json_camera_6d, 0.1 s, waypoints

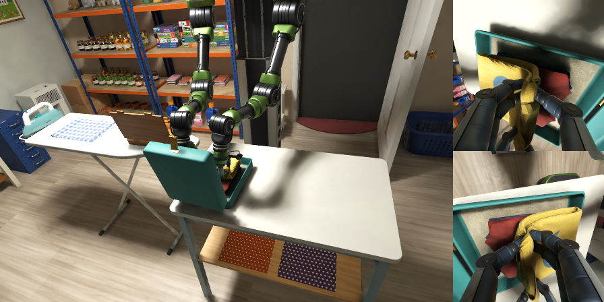R -129 63 1208, 34 59 73, 33 -80 49, 2, tips 0 -10 146, 12 9 146, -12 9 147. L -8 81 1157, 12 55 83, -23 82 -52, 3, tips 0 10 144, 12 -12 146, -12 -10 147. Base. Camera 846, -12 -80 -58
{"right": {"position": [-0.129, 0.063, 1.208], "rotation": [-0.878, -0.074, 0.474, 0.334, -0.804, 0.492], "gripper": 0.002, "thumb": [0.000, -0.010, 0.146], "index": [0.012, 0.009, 0.146], "middle": [-0.012, 0.009, 0.147]}, "left": {"position": [-0.008, 0.081, 1.157], "rotation": [0.966, 0.128, -0.226, -0.231, 0.825, -0.516], "gripper": 0.003, "thumb": [0.000, 0.010, 0.144], "index": [0.012, -0.012, 0.146], "middle": [-0.012, -0.010, 0.147]}, "base": [0.000, 0.000, 0.000]}

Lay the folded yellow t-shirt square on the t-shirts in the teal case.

{"right": {"position": [-0.131, 0.077, 1.207], "rotation": [-0.875, -0.073, 0.478, 0.324, -0.822, 0.468], "gripper": 0.000, "thumb": [0.000, 0.008, 0.136], "index": [0.012, -0.003, 0.141], "middle": [-0.012, -0.007, 0.140]}, "left": {"position": [-0.010, 0.096, 1.157], "rotation": [0.966, 0.127, -0.224, -0.229, 0.826, -0.516], "gripper": 0.000, "thumb": [0.000, -0.004, 0.137], "index": [0.012, 0.000, 0.141], "middle": [-0.012, 0.004, 0.141]}, "base": [0.000, 0.000, 0.000]}
